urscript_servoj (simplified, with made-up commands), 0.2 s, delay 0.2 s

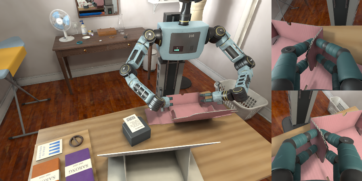R joints 40 38 -51 80 106 -107 -41, 361 -149 838, -66 50 -56, 37 87 33, 0, tips 19 -5 129, 19 8 130, -19 8 131, -19 -5 129. L joints 44 40 -61 86 112 -93 -33, 351 96 839, -61 -56 -56, -45 83 -33, 0, tips 19 5 130, 19 -8 132, -19 -8 131, -19 5 130. Torso joints 676. Base. Camera 1134 -413 1520, -80 6 -60, 9 100 -2
right: servoj([0.6969, 0.6650, -0.8866, 1.3917, 1.8424, -1.8656, -0.7104])
right: rq_move(255)
right: set_thumb([0.019, -0.005, 0.129])
right: set_index([0.019, 0.008, 0.130])
right: set_middle([-0.019, 0.008, 0.131])
right: set_ring([-0.019, -0.005, 0.129])
left: servoj([0.7678, 0.6949, -1.0707, 1.5090, 1.9506, -1.6278, -0.5785])
left: rq_move(255)
left: set_thumb([0.019, 0.005, 0.130])
left: set_index([0.019, -0.008, 0.132])
left: set_middle([-0.019, -0.008, 0.131])
left: set_ring([-0.019, 0.005, 0.130])
set_torso([0.676])
set_base([0.000, 0.000, 0.0000])

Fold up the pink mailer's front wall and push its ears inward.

right: servoj([0.9724, 0.5099, -1.2457, 1.2766, 1.8329, -1.9432, -0.7760])
right: set_thumb([0.019, 0.011, 0.120])
right: set_index([0.018, -0.017, 0.114])
right: set_middle([-0.020, -0.026, 0.105])
right: set_ring([-0.020, 0.020, 0.114])
left: servoj([0.9378, 0.4356, -1.2166, 1.3067, 1.8437, -1.8608, -0.6221])
left: set_thumb([0.019, -0.012, 0.120])
left: set_index([0.019, 0.024, 0.110])
left: set_middle([-0.019, 0.026, 0.104])
left: set_ring([-0.019, -0.023, 0.114])
